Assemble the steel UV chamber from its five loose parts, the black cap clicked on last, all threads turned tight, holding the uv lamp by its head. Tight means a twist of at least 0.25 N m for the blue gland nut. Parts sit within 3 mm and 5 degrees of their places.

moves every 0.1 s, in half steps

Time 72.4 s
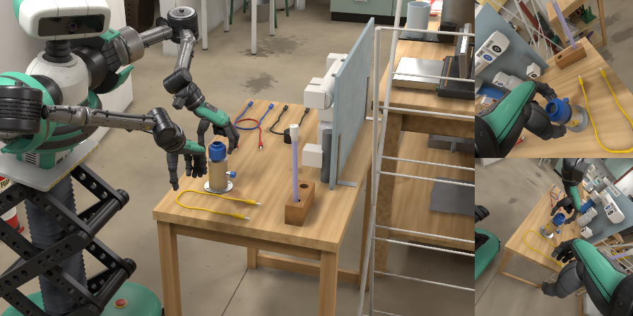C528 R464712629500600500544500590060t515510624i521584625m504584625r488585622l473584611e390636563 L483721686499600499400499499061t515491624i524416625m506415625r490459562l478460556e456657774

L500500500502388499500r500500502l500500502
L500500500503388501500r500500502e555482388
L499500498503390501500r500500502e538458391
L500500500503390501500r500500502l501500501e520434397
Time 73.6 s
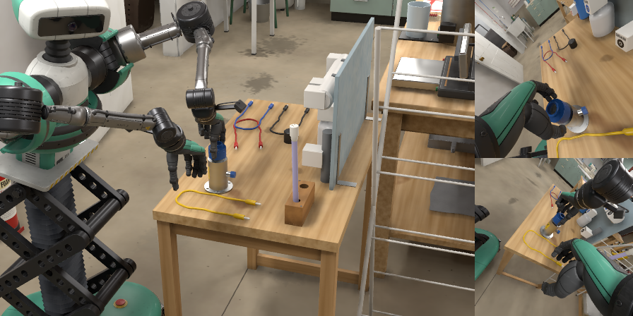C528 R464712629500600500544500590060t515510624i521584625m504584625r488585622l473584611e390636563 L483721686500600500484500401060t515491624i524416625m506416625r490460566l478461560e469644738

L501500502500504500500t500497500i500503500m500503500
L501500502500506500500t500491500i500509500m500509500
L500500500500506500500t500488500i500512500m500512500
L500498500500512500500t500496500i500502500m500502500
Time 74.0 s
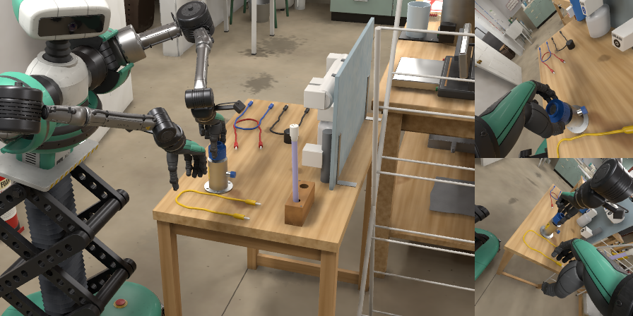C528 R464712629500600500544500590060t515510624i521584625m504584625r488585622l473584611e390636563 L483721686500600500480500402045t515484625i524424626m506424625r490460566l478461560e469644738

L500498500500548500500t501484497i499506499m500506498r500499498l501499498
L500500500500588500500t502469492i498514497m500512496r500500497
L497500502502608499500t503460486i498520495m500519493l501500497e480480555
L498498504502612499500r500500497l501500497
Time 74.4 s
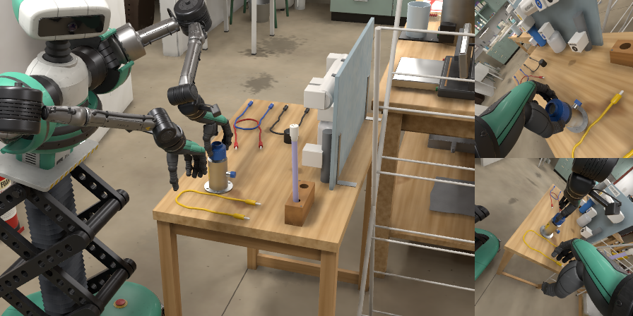C528 R464712629500600500544500590060t515510624i521584625m504584625r488585622l473584611e390636563 L483721686500600500426500433042t517481624i523424625m506424625r490460564l479461557e466641745

L499498503502612499500t502459485i498523494m499522493r500500497
L499498503500610500500t501460486i498522495m499521494r500500497l500500498
L498498501500612500500t501463487i498521495m499519494r500500497l500500498e449548622
L497500502499612498500t500468490i499517496m500516495l500500498e437572625
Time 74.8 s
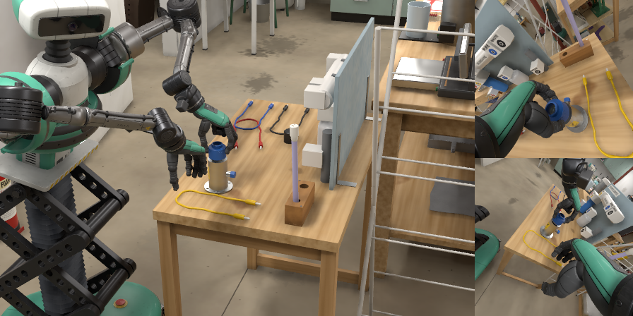C528 R464712629500600500544500590060t515510624i521584625m504584625r488585622l473584611e390636563 L483721686499600500400499509042t516481624i524424625m505424625r490460560l479460554e458645767

L498500504499608498500t500473493i499514497m500514496r500499497l500499498
L498498501499602498500t499479495i499511498m501511497l500499498
L498498501500594500500t498482496i499510499m500510498r500499498l500499498
L498498501500588500500t498483497r500499498
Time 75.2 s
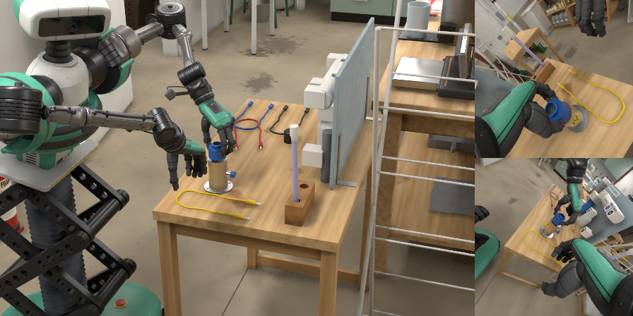C528 R464712629500600500544500590060t515510624i521584625m504584625r488585622l473584611e390636563 L483721686499600501432499573043t515481624i524424625m506423625r490459558l478459552e446656784

L501498502497576499500t500482496i499511498m500512497l500499499
L501498502497546499500t501478495i499513498m500514496r500499499
Lt501475494i499513497r499499499
Lt501473493i498514497m500515496r499498499
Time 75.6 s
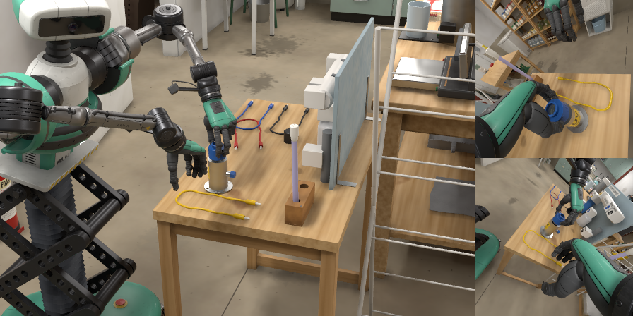C528 R464712629500600500544500590060t515510624i521584625m504584625r488585622l473584611e390636563 L483721686500600500455500589042t514482624i524425625m506424625r490458556l478458551e444658786

Lt502472493i498515497
Lt501480496i499510498m500511497r500499500
L500498500500498500500t500494499i500503499m500503499r500501500
L498498501500494500500t500501500i500499500m500499500
L498498501500494500500t500501500i500498500m500498500r500501500
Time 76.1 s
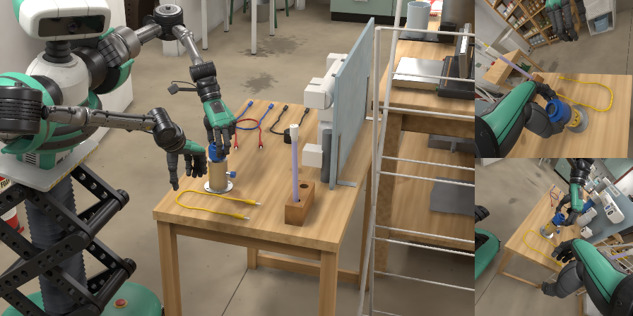C528 R464712629500600500544500590060t515510624i521584625m504584625r488585622l473584611e390636563 L483721686500600500452500588045t514483624i525423625m507422625r490458556l478458551e444658786

Re500500500 L500498500500486500500t500502500i500498500m500498500e499510503
Re500500500 L500500500500458500500t500502500i500498500m499498500e503518501
L498500501500428500500t501507500i500495500m499495500r500501502l500501501
L497500499500412500500t501507500i499493500m500494500r500501504l501502503
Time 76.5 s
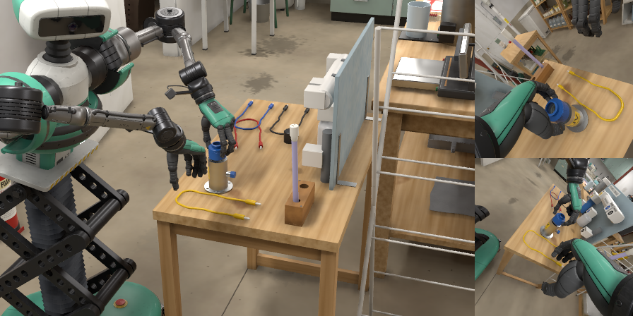C528 R464712630500600500544500590060t515510624i521584625m504584625r488585622l473584611e390636563 L483721687500600500423500564054t514487625i525419625m506418625r490459557l478459552e445660785

L499500498500404500500m500496500l501502506
L501500497500400500500t500502500i499498500r500501507l500500504
L502500499500398500500l500500502
L500500500500398500500l500500502e567474404
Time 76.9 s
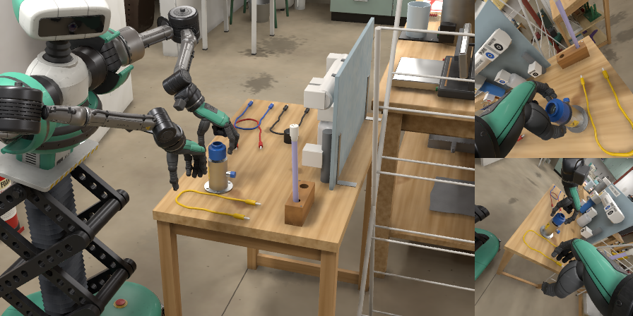C528 R464712629500600500544500590060t515510624i521584625m504584625r488585622l473584611e390636563 L483721686500600499400500496060t515491624i524416625m506416625r490460564l478460556e457656772

L500500500500400500500r500500502
L500498500503400501500e549488401
L497500499504400502500r500500501l500500502e535466402
L497500499501400502500e520440405
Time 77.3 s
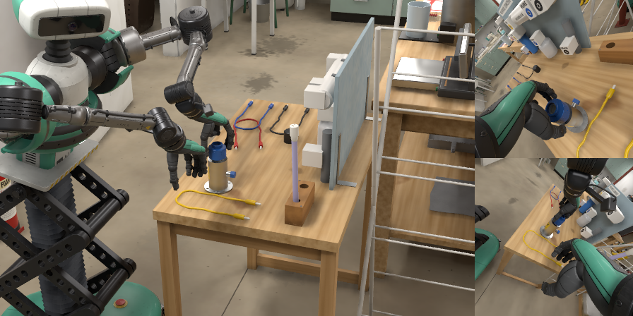C528 R464712629500600500544500590060t515510624i521584625m504584625r488585622l473584611e390636563 L483721686500600499429500430060t515491624i523416625m506416625r490460566l478460558e467651752

Re500500500 L499500503501398502500l501500501e507444418
L501498502501398502500e502460432
L500498500501402502500e504486450
L500496500500434500500
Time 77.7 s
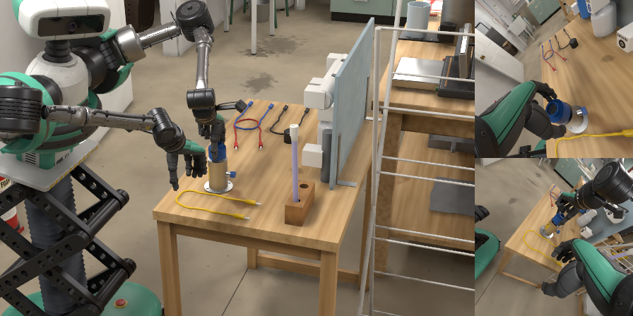C528 R464712629500600500544500590060t515510624i521584625m504584625r488585622l473584611e390635563 L483721686500600500493500400060t515491624i523416625m506416625r490460566l479460559e468643737

L498500501500474500500l500501501
hold
hold
L500498500501502502500t500499500i500502500m500502500
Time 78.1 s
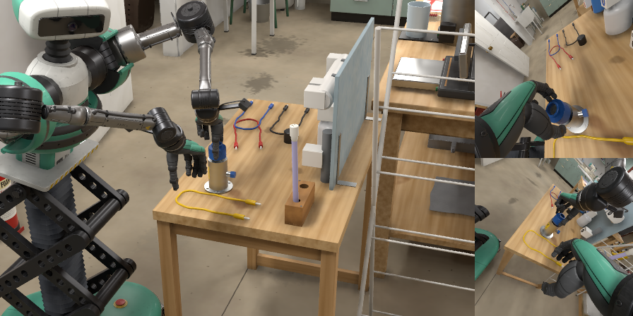C528 R464712629500600500544500590060t515510624i521584625m504584625r488585622l473584611e390636563 L483721686500600500498500400060t515491624i523416625m506416625r490460566l479461560e469643737

L500500500501504502500t500493500i500507500m500507500
L500500500500506500500t500488500i500512500m500512500
L500500500500514500500t500489500i500512500m500512500
L500498500500546500500t500490500i500505500m500505500
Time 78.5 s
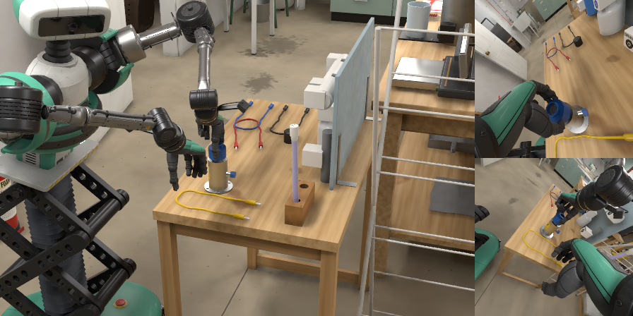C528 R464712629500600500544500590060t515510624i521584625m504584625r488585622l473584611e390636563 L483721686500600500488500401044t515484625i524424626m506425626r490460566l479461560e469643737

L500498500500580500500t501494499i500504499m500503499l500500499
L500500500500596500500t502478495i499511497m500511496r500499498l500499498e485478540
L500500500500600500500t503463488i498520495m499518493r500500497l501500497
L500498500499600498500t504459485i498522494m499520492l501499497
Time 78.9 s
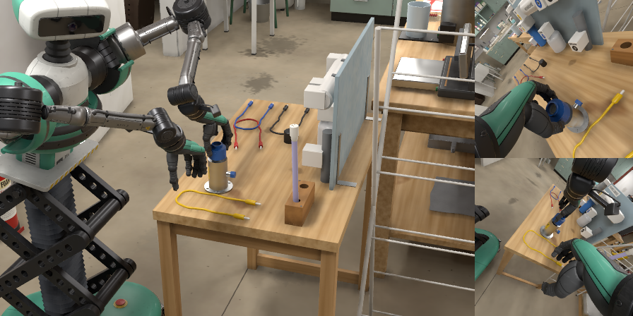C528 R464712629500600500544500590060t515510624i521584625m504584625r488585622l473584611e390636563 L483721686500600500426500433042t515482624i524425625m506426625r490460564l479461558e466640745

L500498500499600498500t504458485i498524494m500522492r500500497
L498498501500600500500r500500497l501499498
L497498499502600499500l500500498e461548607
L498498497502600499500m499522492r500500497l500500498e454574611
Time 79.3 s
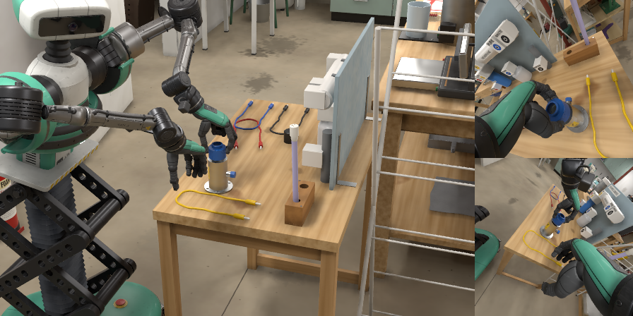C528 R464712629500600500544500590060t515510624i521584625m504584625r488585622l473584611e390636563 L483721686500600500400500501041t514481624i525425625m507425625r490460561l479460555e459644765

L496498498500600500500t504460486l500500498
L497498499500600500500t505461486i497523494m499522492r500499497l500499498
L497498499500598500500t505463487i497522494m499521492l500499498
L497498499498592501500t505464488i497522495m499520493r500499498l500499498
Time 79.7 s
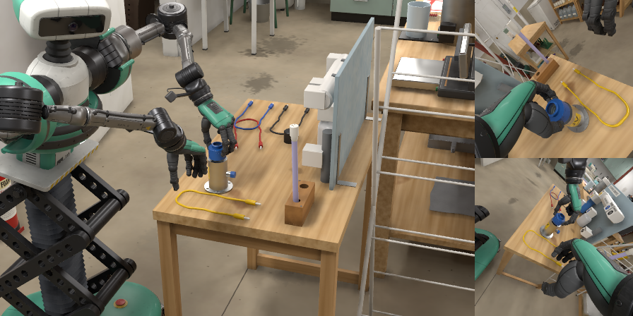C528 R464712629500600500544500590060t515510624i521584625m504584625r488585622l473584611e390636563 L483721686500600501426499567041t514481624i524425625m506425625r490459558l478459552e447656783

L497498499498586501500r500499498
L497496499497562499500i498521495l500499499
L497496499498528501500r499499499
hold
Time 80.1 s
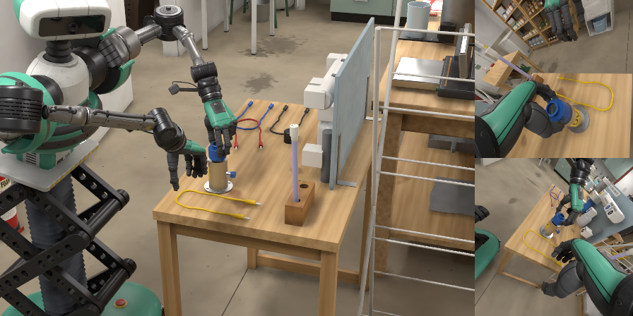C528 R464712629500600500544500590060t515510624i521584625m504584625r488585622l473584611e390636563 L484721686500600500455500589041t515482624i524425626m506426625r490458556l478458551e444658786

Lt504465489r499498499
Lt504467490i498520495m500518494r500499500
Lt502483497i499510499m500509498
L494498499498496501500t500501500i500499500m499500500r500501500
L494498499501494502500m500499500
L496498500501492502500t500501500i500498500m500498500e501506502
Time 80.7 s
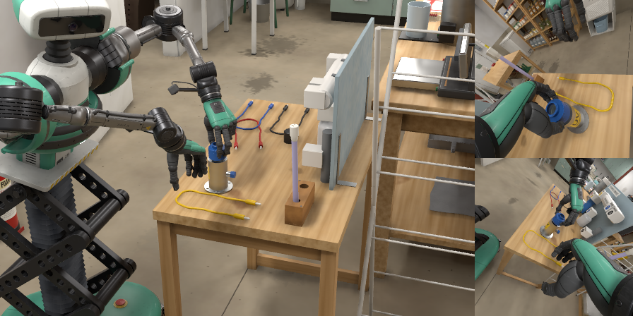C528 R464712629500600500544500590060t515510624i521584625m504584625r488585622l473584611e390636563 L483721686501600500453501588045t514484625i524423626m505424626r490458556l478458551e444658786

Re498504497 L497500499501472502500t501501500i500498500e501516502
Re501496502 L497502499499438503500t501503500i500497500m500498500
L498500501499416503500t501509499i500492499m500492499r500502503l500500502e522500482
L498500501500404500500i500493500m500490499r500501506l501502505
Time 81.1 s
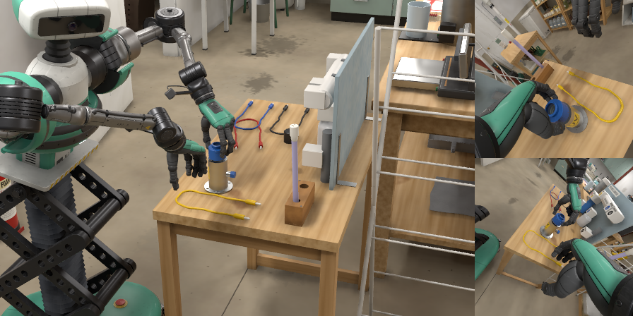C528 R464712629500600500544500590060t515510624i521584625m504584625r488585622l473584611e390635563 L483721686499600500423500564052t515487624i524419626m506420626r490459556l478458551e446660785

L502500499500396500500t500505500i499496500r500501505l500501503
L503498498500392500500m500499500l501502505
L502500499501390502500t500499501m500503500r500500502
L500500500503388501500i500501500r500500502l501501504
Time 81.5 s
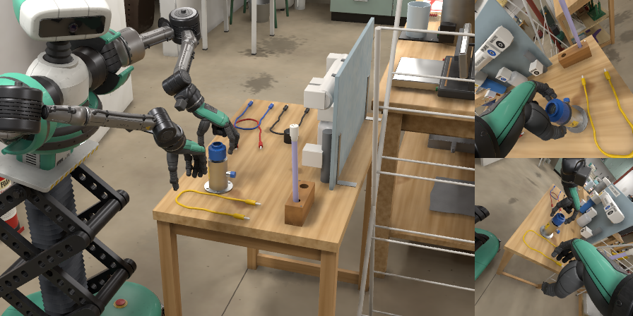C528 R464712629500600500544500590060t515510624i521584625m504584625r488585622l473584611e390636563 L483721686500600498400500491063t515492624i523415626m506414625r490460562l479460557e460656769

L498500501503388501500r500500502l500500502e556484387
L498502501503388501500r500500502e539460393
L498500501502390503500r500500502l500500501e521438395
Re499502498 L498498501502388503500r500500502e508434408
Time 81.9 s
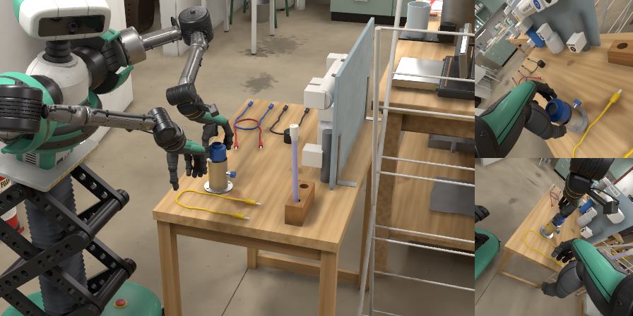C528 R464712629500600500544500590060t515510624i521584625m504584625r488585622l473584611e390635563 L483722686500600499438499421061t515491625i524416626m506416625r490460564l478461559e468649747

L500496500503394501500e504464431
L500496500503434501500
L500500500501476502500
hold
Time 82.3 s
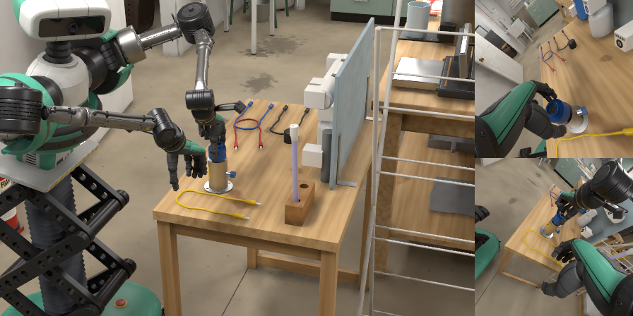C528 R464712629500600500544500590060t515510624i521584625m504584625r488585622l473584611e390636563 L483721686501600500484500401061t515491625i524416626m506416625r490460566l478461560e469645738

L498498501
hold
hold
L500500500500502500500t500497500i500505500m500506500
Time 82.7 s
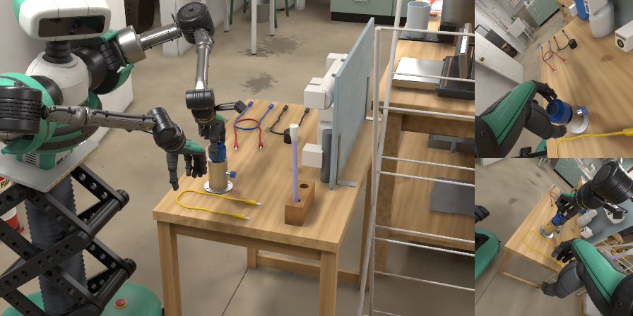C528 R464712629500600500544500590060t515510624i521584625m504584625r488585622l473584611e390636563 L483721686500600500484500401061t515491625i524416626m506416625r490460566l478461560e469644738

L500500500500506500500t500491500i500510500m500511500
L500500500500506500500t500490500i500512500m500512500
L500498500500512500500t500490500i500511500m500507500
L500498500500550500500t500501500i500501500m500501500
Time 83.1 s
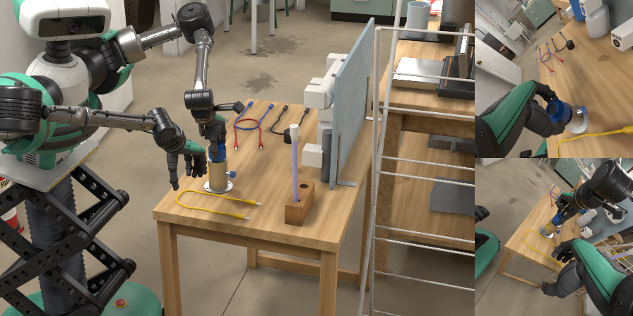C528 R464712629500600500544500590060t515510624i521584625m504584625r488585622l473584611e390636563 L483721686500600500479500402045t515485625i524425626m506425626r490460566l478461560e469644738

L500500500500588500500t501486497i499508498m500507497r500500499l501500499e486480535
L498500501500606500500t503469492i498515496m500515495r500500497l501500497
L498498501500610500500t504458486i498522494m500520493
L500498500500612500500t502460486r500500497
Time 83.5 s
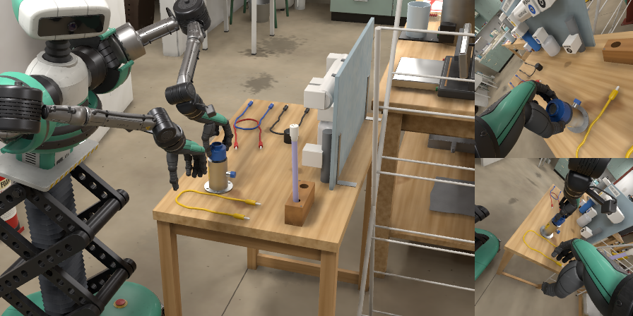C528 R464712629500600500544500590060t515510624i521584625m504584625r488585622l473584611e390636563 L483721686500600500419500441042t517483624i523425625m506426625r490460563l479461557e465641750

L499498498500612500500t502459485i498525493m500522492r500500497l501500498
L498498497500610500500l501500498e450544616
L497498495499610498500t499459485m500521493r500500497l500500498e440568618
L497498495499608498500r500499497l500500498
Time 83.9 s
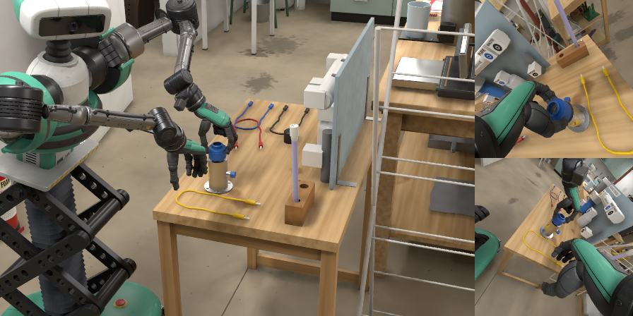C528 R464712630500600500544500590060t515510624i521584625m504584625r488585622l473584611e390636563 L484722687499600500402499517040t525481624i522424626m505429625r490460560l479461555e455650774

L498498497500468500500t490460485i499526493m501518493l500500498e519478467
Lt485460485r500499498l500499498
hold
Lt495459485i497524493m501521492r500499498l500499498
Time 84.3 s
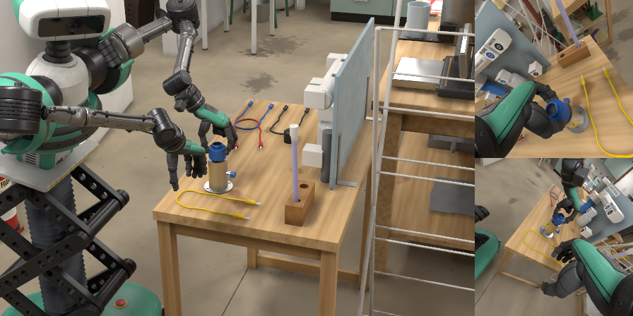C528 R464712629500600500544500590060t515510624i521584625m504584625r488585622l473584611e390636563 L483721686500600500400500504041t515482624i525426626m505426625r490459558l479460553e457647769

hold
L498500504501502502500t498474494i498514497m500514496
L497500502501504502500t499495500i499502500m499502500r500500501l500500501
L498498504501506502500t499501500i499499500m499499500r500501501
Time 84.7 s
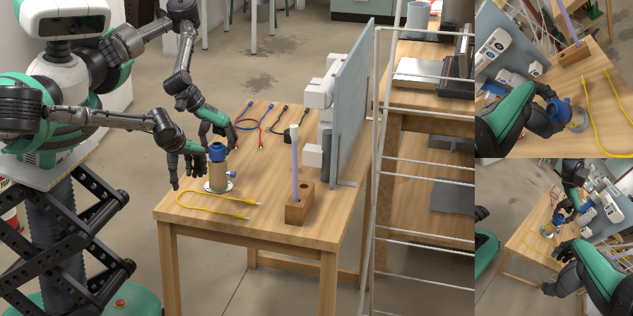C528 R464712629500600500544500590060t515510624i521584625m504584625r488585622l473584611e390636563 L483721686500600500400500504042t516483625i525426626m505426625r490458557l478459552e457647769

L496498505t499501500i499499500m500498500
L496490505t498501500i500499500m500498500
L497466502t499502500i499499500m500498500
L500436500500502500500t500506499i499496499m500494499r500500502l500500502
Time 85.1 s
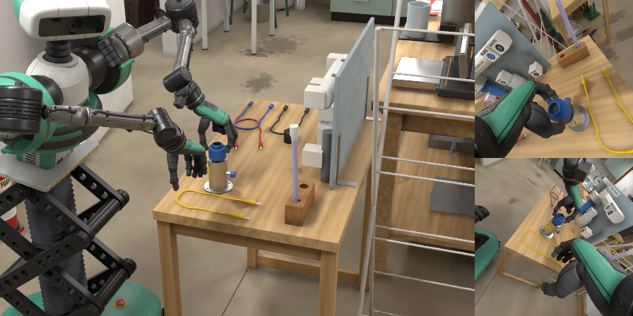C528 R464712629500600500544500590060t515510624i521584625m504584625r488585622l473584611e390636563 L483718687499600500400499506047t515485625i525421626m505423626r490459558l478459553e456646771

L504410495500506500500t500504499i498496499r500500504
L514398489502510499500t500502500i499498500m501497500r500501504l501502503
L531402474500514500500t500499500m501501500r500500506l501502503e491462489
L547414459500516500500l501501503
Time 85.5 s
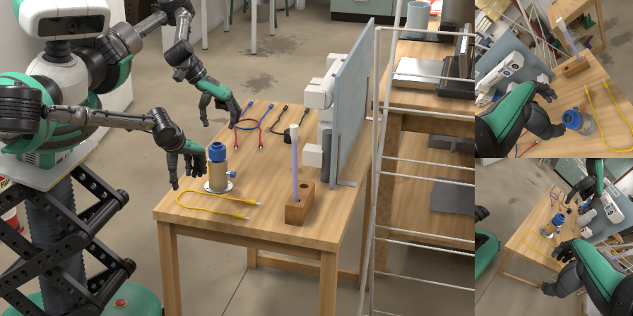C528 R464712630500600500544500590060t515510624i521584625m504584625r488585622l473584611e390636563 L486698684499600500401499513054t515488624i524419626m506418625r490460562l479461556e452640772

L561426447500518500500t500499500i500501500
L569440440500518500500r500500502l500500502
L576452436500516500500l500500502
L579460434499516498500
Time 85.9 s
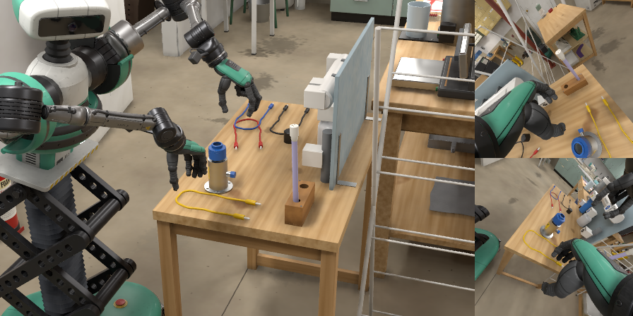C528 R464712629500600500544500590060t515510624i521584625m504584625r488585622l473584611e390636563 L501685672499600501404499526053t515487624i524420626m506420625r490460566l479461559e457635761

L580464431499516498500e527488431
L580466431499516498500e526490425
L580466431499516498500e524496421
L582470432499516498500e523506417
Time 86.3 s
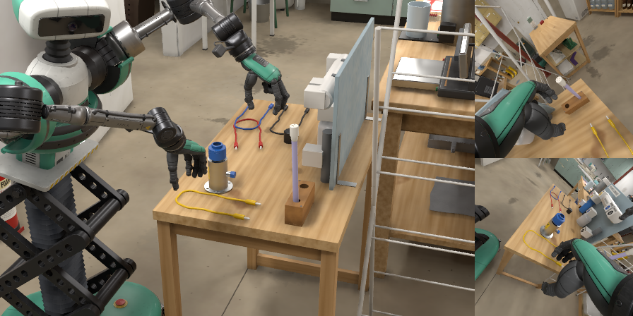C528 R464712629500600500544500590060t515510624i521584625m504584625r488585622l473584611e390635563 L518677657499600501408498538052t515487624i524420626m506420625r490460566l479461559e463632745

L582476432499516498500e522514411
L572488438499514498500e516518417
L549510457499510498500
L528524480499506498500
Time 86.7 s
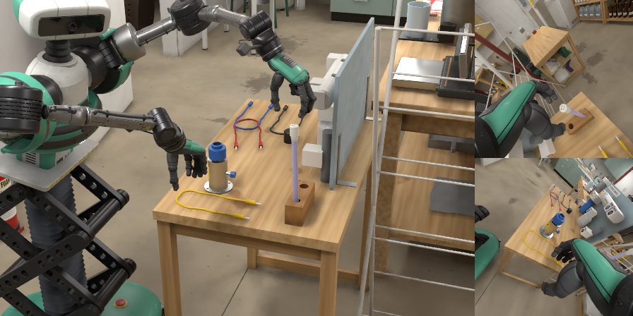C528 R464712629500600500544500590060t515510624i521584625m504584625r488585622l473584611e390635563 L533675644498600501412498548052t515487624i524420626m506420625r490460566l479461559e466636727

L513518494
hold
L498500501499500498500
hold
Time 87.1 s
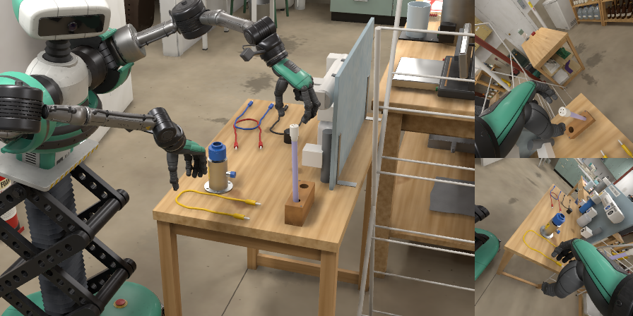C528 R464712629500600500544500590060t515510624i521584625m504584625r488585622l473584611e390635563 L534677644499600500413499549052t515487624i524420626m506420625r490460566l479461559e467637726

L500500500
hold
hold
hold
hold
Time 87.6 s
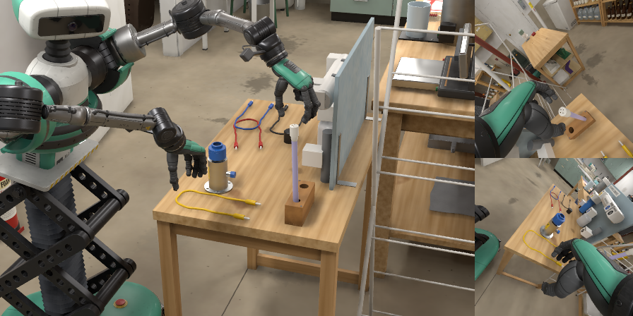C528 R464712629500600500544500590060t515510624i521584625m504584625r488585622l473584611e390635563 L534677643499600500413499549052t515487624i524420626m506420625r490460566l479461559e467637726

L499512498t500495500i500505499m500504500
L498524497
L498530497t500495500i500505500m500504500
L499526498t500496500i500503500m500504500
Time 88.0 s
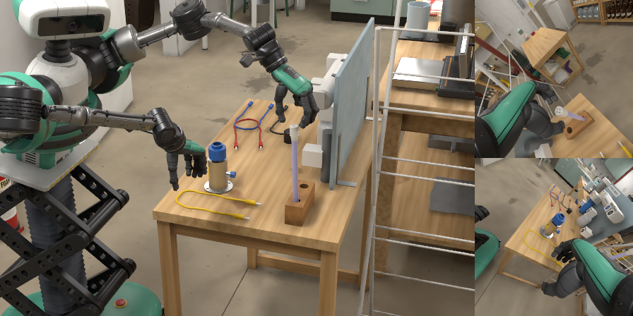C528 R464712629500600500544500590060t515510624i521584625m504584625r488585622l473584611e390635563 L534681643499600500413499549044t515483624i524424625m506423625r490460566l479461559e468639727

L500520500t500491499i500503500m500504499r500500499
L501512502t500499500i500501500m500501500r499500500
L501506502t500493499i500504500m500503500r500500499
Lt501482496i499510498m500509498r500500497l500499498
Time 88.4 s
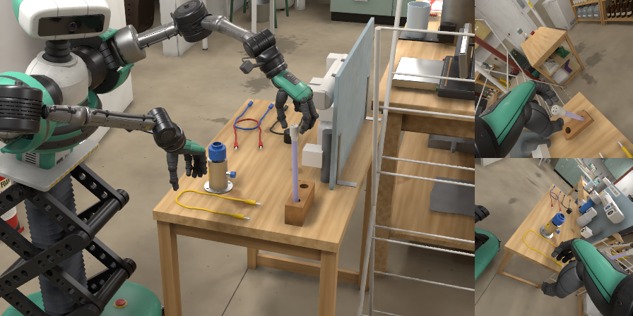C528 R464712629500600500544500590060t515510624i521584625m504584625r488585622l473584611e390635563 L534684643499600500413499549036t515478624i524427625m506426625r490460566l479461559e468640727

Lt500497500i500501500m500501500r500499500l501500500
Lt500507501i500497501m500498501r500500501l500500501
Lt499514503i501493502
Lt500508501i500497500
